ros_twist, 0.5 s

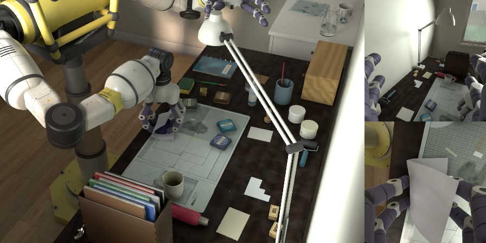R 513 44 768, 1 0 -100, 87 49 1, 52, tips 30 -43 232, 29 34 230, -29 30 229, -29 -48 234. L 662 349 1211, 61 -79 -7, -79 -61 3, 202, tips 29 117 235, 29 -117 234, -29 -117 234, -29 117 234. Camera 1444 -1002 1953, -48 60 -64, 79 61 -1

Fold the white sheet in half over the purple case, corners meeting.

right_twist: {linear: {x: 0.028, y: 0.006, z: 0.001}, angular: {x: 0.01, y: -0.01, z: -0.09}}
right_gripper: {position: 0.056}
right_thumb: {thumb_x: -0.001, thumb_y: -0.039, thumb_z: 0.014}
right_index: {index_x: 0.000, index_y: 0.064, index_z: 0.022}
right_middle: {middle_x: 0.000, middle_y: 0.063, middle_z: 0.021}
right_ring: {ring_x: 0.000, ring_y: -0.062, ring_z: 0.022}
left_twist: {linear: {x: -0.001, y: 0.001, z: 0.000}, angular: {x: 0.00, y: 0.00, z: 0.00}}
left_gripper: {position: 0.202}
left_thumb: {thumb_x: 0.000, thumb_y: 0.000, thumb_z: 0.000}
left_index: {index_x: 0.000, index_y: 0.000, index_z: 0.000}
left_middle: {middle_x: 0.000, middle_y: 0.000, middle_z: 0.000}
left_ring: {ring_x: 0.000, ring_y: 0.000, ring_z: 0.000}
